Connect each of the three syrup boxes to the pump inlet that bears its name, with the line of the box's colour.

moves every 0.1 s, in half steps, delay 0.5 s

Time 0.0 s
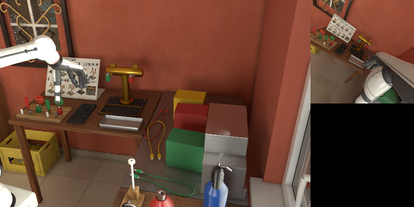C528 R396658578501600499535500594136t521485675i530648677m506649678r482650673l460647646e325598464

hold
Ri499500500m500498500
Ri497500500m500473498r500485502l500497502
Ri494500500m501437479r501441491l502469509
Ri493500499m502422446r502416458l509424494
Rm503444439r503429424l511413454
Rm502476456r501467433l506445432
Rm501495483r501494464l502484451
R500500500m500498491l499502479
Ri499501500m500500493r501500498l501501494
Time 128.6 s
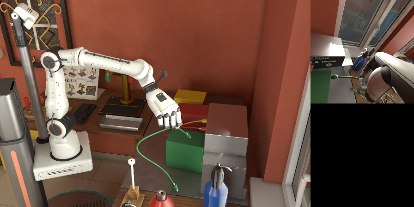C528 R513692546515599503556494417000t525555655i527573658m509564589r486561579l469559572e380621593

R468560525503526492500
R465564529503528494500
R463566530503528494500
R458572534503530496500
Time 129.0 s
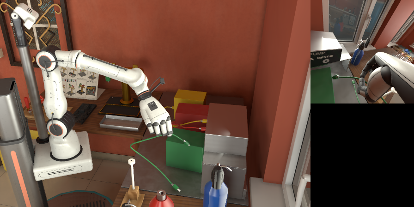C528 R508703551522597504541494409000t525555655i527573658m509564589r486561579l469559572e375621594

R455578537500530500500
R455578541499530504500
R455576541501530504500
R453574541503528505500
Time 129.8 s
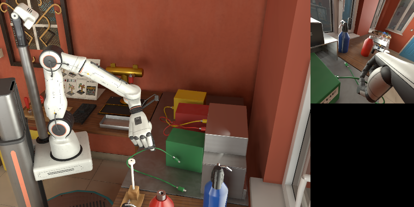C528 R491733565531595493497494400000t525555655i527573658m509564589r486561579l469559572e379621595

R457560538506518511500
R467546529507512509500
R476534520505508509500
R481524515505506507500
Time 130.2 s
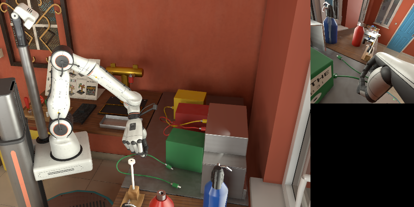C528 R480750574526596488477494403000t525555655i527573658m509564589r486561579l469559572e391623598

R486516512505504505500
R491510507
hold
hold
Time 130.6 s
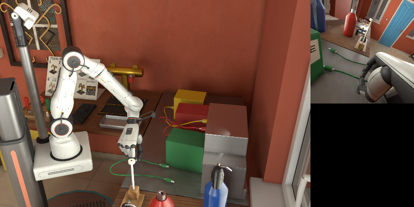C528 R471762581518597487465494407000t525555655i527573658m509564589r486561579l469559572e400625602

hold
hold
hold
R500500498
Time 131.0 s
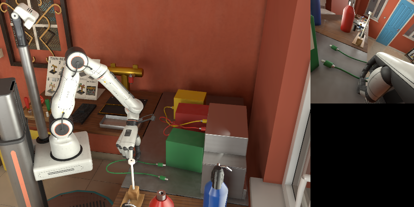C528 R468767584515598488462495408000t525555655i527573658m509564589r486561579l469559572e403627604

hold
R500500498
hold
hold
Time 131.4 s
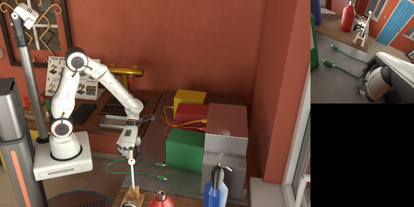C528 R468767584514598489462495408000t525555655i527573658m509564589r486561579l469559572e403627604

Ri507470475
Rt503522486i504481484m500500503r500499502l501499502
Rt501502495i500502494m500498509r500497509l501498504
Rt500487499i498518499m500496512r500497508l501497510
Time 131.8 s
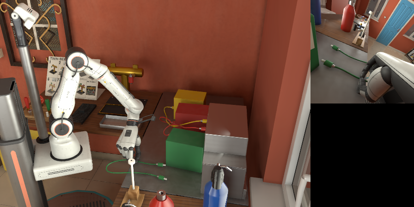C528 R468767584514598489462495408000t525555655i527573658m509564589r486561579l469559572e403627604

Rt500484501i497520500m499498511r500498511l501498506
Rt499484502i497518502m499500507l500499503
Rt499494501i499506501m500500503r500499504l500500502
Rt500499500m500501503r500500502
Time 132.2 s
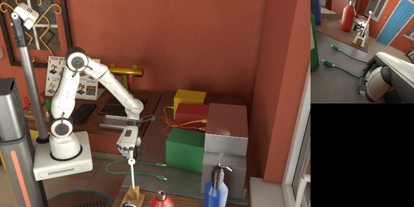C528 R468767584514598489462495408000t525555655i527573657m509564591r486560580l469559573e404627604

Rl501500502
Ri500499500m500501501l501500502
R498496500
Rl500500502
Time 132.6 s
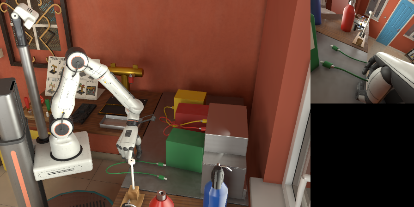C528 R468767584514598489462495408017t524539654i524594656m509561604r486557592l469556580e404627604

R500492498
R507480497
R517464495
R534456491499500496500
R548456490495498491500
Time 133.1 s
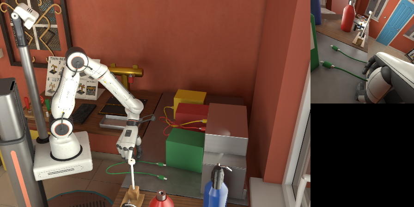C528 R468767584514598489462495408017t524540655i524594657m509562605r486557594l470556583e403627604

R559464487491496480500
R563474486488494472500
R565486484488494472500
R563500484490494476500
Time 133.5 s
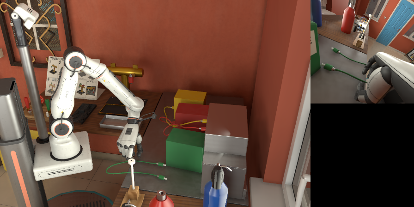C528 R470762583514598489462495408017t524540655i524594657m509562605r486557594l469556585e401626603

R553510486493496483500
R536514492496498489500
R519508495
hold
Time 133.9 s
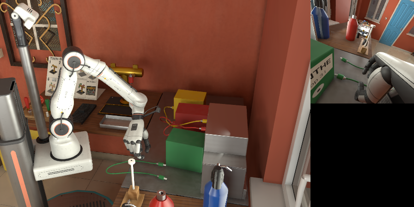C528 R483754580527595485464495407017t524540655i524594657m509562605r486557594l469556585e400625602

hold
hold
R510514491500498500500
R521532483500496500500
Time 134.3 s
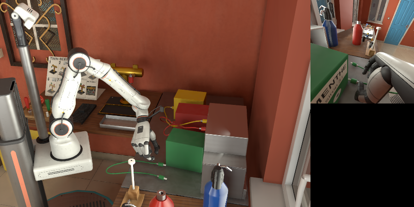C528 R495756578539590481466495406017t524540655i524594657m509562605r486557594l469556585e407628603

R523544481
R521544485
R511538492
R502526498
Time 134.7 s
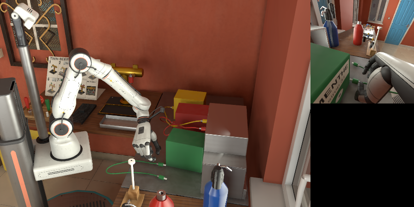C528 R495756577540590481466494406017t524540655i524594657m509562605r486557594l469556585e407628603

R498512500500498498500
hold
hold
Rt499501501i500497500
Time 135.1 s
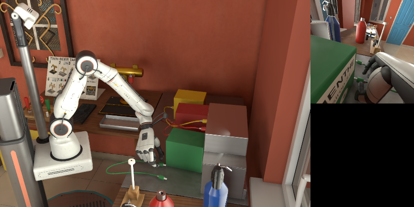C528 R500765574540590481468494405017t524540655i524594657m509562605r486557594l469556585e416632604

Rt499503501i501495500
Ri501495500
Rt499503501i501494500
Rt499503501i500495500
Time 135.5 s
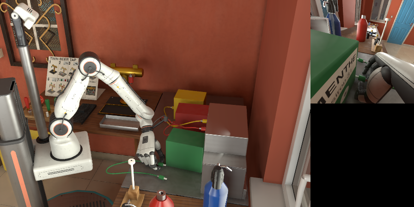C528 R501768574541590482469495405016t525541654i524594657m509562605r486557594l469556585e418633604

Ri500495500
Rt499503501i501494500
Rt499503500i501494499
Rt499499500i500499499
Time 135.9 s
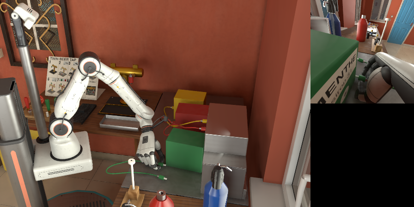C528 R501768574541590482469495405012t525543654i525589657m509562605r486557594l469556585e418633604

Rt500511496i502490494m500500498r500500498l501500498
Rt501523489i504479487m500499495r500500496l501500496
Rt503531484i506472481r500500496
Rm500500495r500500496l501501496
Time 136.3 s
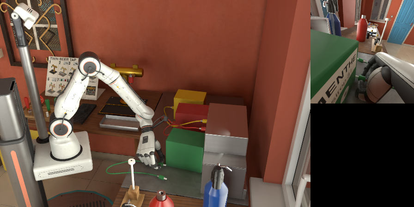C528 R501768574541590482469495405006t526545655i526583657m509562605r486557594l469556585e418633604

Rt503530485i505471482m500500495r500500496l501501496
Rr500500496
Rm500500496r500501496l500501497
Rt503530484m500500496r500501496l500501497
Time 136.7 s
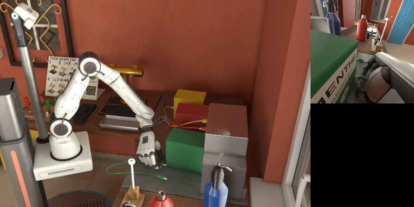C528 R501768574541590482469495405003t526547653i527581656m509562602r486557591l470556582e418633604

R496500499
R492488501m500501496r499501496l500501497
R487474504
R483464517502502500500t503527486i505475484m500501497r499501497l500501497
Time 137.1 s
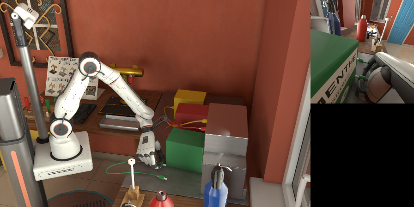C528 R501768574541590482469495405002t526548653i526581656m509561596r486557586l470557577e418633604

R483462532t503523489i504478487m500501496r500501497l500501497
R490468549504502501500t503519492i504482490m500501496r500501497
R496478562508504501500m500502498r500502498l500501499
R502484563508504501500t503522489i502479487r499503500
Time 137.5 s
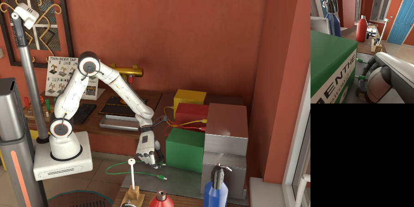C528 R500767574540590482469495405003t525548654i526581656m509562591r486558582l470559574e417633604

R507490556506504501500t504525487i500476485m500501501l500500501
R509494544506502501500t505528485i501474483
R509498530506500501500t506531482i504472481m500499501
R506498515i505472481m500499501
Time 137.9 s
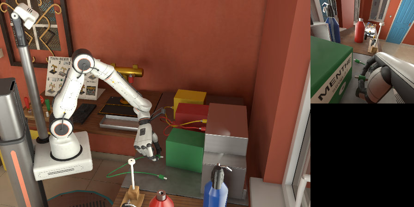C528 R497759582540590483467497406004t525547654i530581657m509564587r486559578l469560571e410630605

Rt506528485i505475484
Rt505524488i504479488m500501498r500502498l500501498
Rt504519491i503482491m500501497r500501497
Rt504515493i503486493r500501498
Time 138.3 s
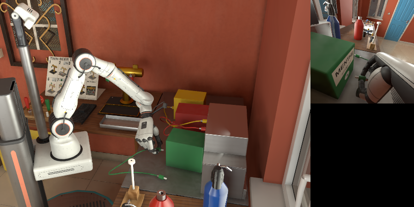C528 R499758594539591486465500406004t524547654i527581656m509565588r485561579l468560572e411630608

Rt503515493i502487493m500500501r499500500l501499501
R502498498500502498500
R513498496498506498500t502515493r500500502l501499502
R522498491499510496500
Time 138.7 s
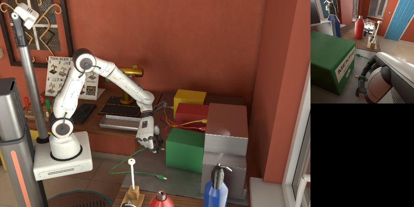C528 R499758595539591487465501406004t525547654i526581656m509565587r485562578l468561571e411630609

R524498490499512496500
R524498492499510496500m500499501
R519498493
R513500494t502516493i503486493r500499500
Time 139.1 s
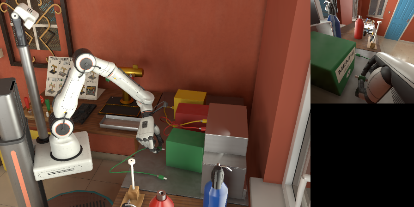C528 R500758595540591487464502407005t526547654i526581657m509565587r485562577l468560570e411630609

R505504493500500498500t502515493i502487493
R503504494i503486493
R502498498t503518492i503484492
R502490502t503515493i503487493
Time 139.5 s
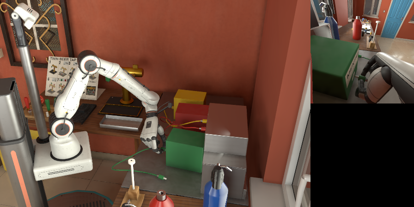C528 R506757593541589482457502410004t526547654i526581657m509564588r486562579l468560572e416633610

R502488502
R502490502
R502496500t502518491i503483490
R502500498t502521490i503479488m500500501
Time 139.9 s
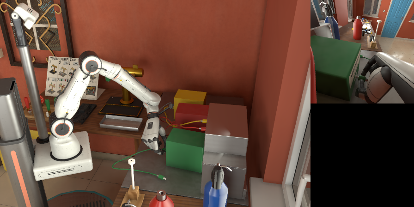C528 R507758592542589482457502410004t526547654i526581657m509564588r486561579l468560572e417634610

R502500498t503524488i504476486
Rt503527486i503474483
Rt504530483i505471481
hold
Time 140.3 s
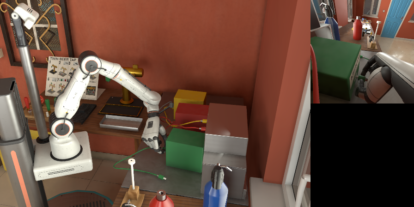C528 R507757592541589482456502410004t527548654i527582657m509564588r486561579l468560572e417634610

R507498495
R533498487500504500500
R545498483500506500500
R530498491t504529484i507471480
